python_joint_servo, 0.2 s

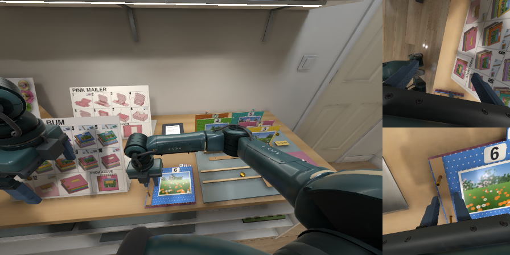R joints 69 10 -84 90 -111 92 -86, 418 28 30, 0 -1 -100, -26 -97 1, 29. L joints 134 46 -127 117 -72 82 134, 401 233 222, 5 16 -99, 96 -27 0, 108. Torso joints 370. Base. Camera 111 -30 511, 75 -27 -61, -34 -94 0
right.servo_j([1.204, 0.167, -1.469, 1.562, -1.937, 1.610, -1.506])
right.gripper.move(0.029)
left.servo_j([2.337, 0.797, -2.212, 2.043, -1.251, 1.430, 2.344])
left.gripper.move(0.108)
torso.move(0.370)
base.move(0.000, 0.000, 0.000)

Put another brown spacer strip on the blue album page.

right.gripper.move(0.034)
